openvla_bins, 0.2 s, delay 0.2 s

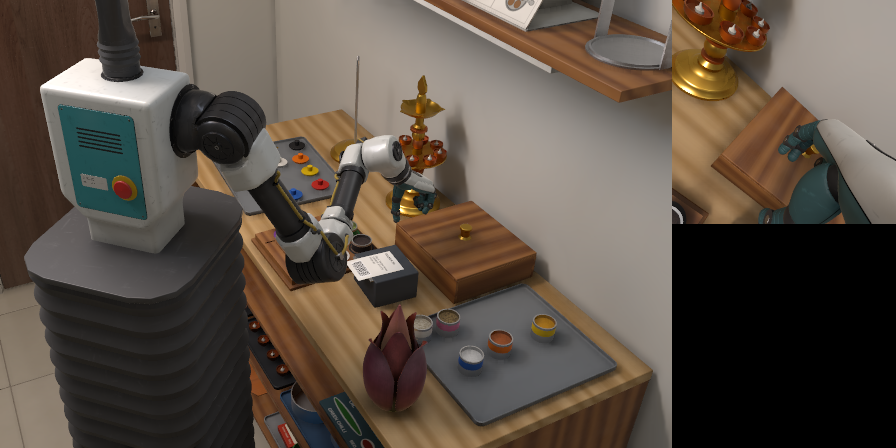R 177 -28 1822, -2 83 55, 83 -30 47, 64, tips 15 7 125, 23 86 126, 6 86 125, -10 40 66, -22 39 59. Base. Camera 1924, 2 -83 -56

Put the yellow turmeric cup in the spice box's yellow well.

161 138 114 128 141 136 169 128 128 128 128 128 128 128 128 128 128 128 128 128 128 128 128 128 128
